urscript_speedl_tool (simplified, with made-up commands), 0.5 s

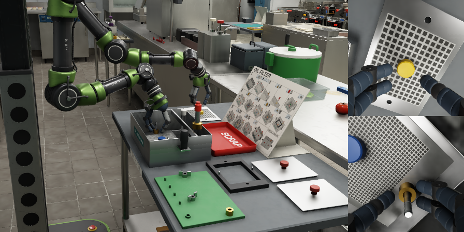R -59 600 1538, -2 100 1, -90 -2 44, 27, tips 0 -23 145, 12 21 147, -12 20 146. L 143 588 1873, 0 100 0, 83 0 56, 35, tips 0 27 146, 12 -25 146, -12 -25 146. Base. Camera 650, 1 33 94, 100 -2 0

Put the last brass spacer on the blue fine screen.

right: speedl(in_tool([0.059, -0.066, -0.138, 0.00, -0.01, 0.07]), a=5)
right: rq_move(197)
right: set_thumb([0.000, 0.005, 0.000])
right: set_index([0.000, -0.005, 0.000])
right: set_middle([0.000, 0.000, 0.000])
left: speedl(in_tool([0.000, 0.000, 0.000, 0.00, 0.00, 0.00]), a=5)
left: rq_move(184)
left: set_thumb([0.000, 0.000, 0.000])
left: set_index([0.000, 0.000, 0.000])
left: set_middle([0.000, 0.000, 0.000])
set_base([0.000, 0.000, 0.000])
